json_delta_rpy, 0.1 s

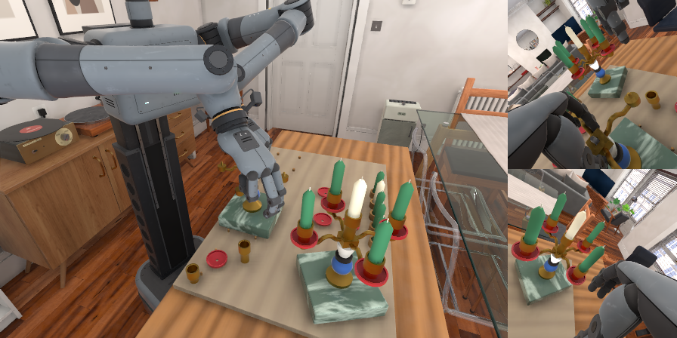R 596 -128 245, 0 -1 -100, 98 -20 0, 68, tips 17 4 125, 27 88 125, 6 88 125, -13 41 67. L 451 19 179, 3 -1 -100, -99 -10 -3, 23, tips 16 -18 124, 26 -69 126, 6 -45 64, -14 -42 57. Base. Camera 869 -441 567, -57 63 -53, 75 67 -1

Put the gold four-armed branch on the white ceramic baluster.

{"right": {"position": {"x": -8.5, "y": 1.3, "z": -18.7}, "rotation": {"roll": 0.1, "pitch": 0.0, "yaw": 5.7}, "grip": 0.67}, "left": {"position": {"x": -1.1, "y": 3.8, "z": 9.7}, "rotation": {"roll": -1.6, "pitch": 0.1, "yaw": -0.3}, "grip": 0.41, "thumb": {"thumb_x": 0.1, "thumb_y": 3.4, "thumb_z": 0.0}, "index": {"index_x": 0.6, "index_y": -4.3, "index_z": -0.5}, "middle": {"middle_x": 0.0, "middle_y": 0.6, "middle_z": 1.8}, "ring": {"ring_x": 0.0, "ring_y": 0.1, "ring_z": 1.3}}}
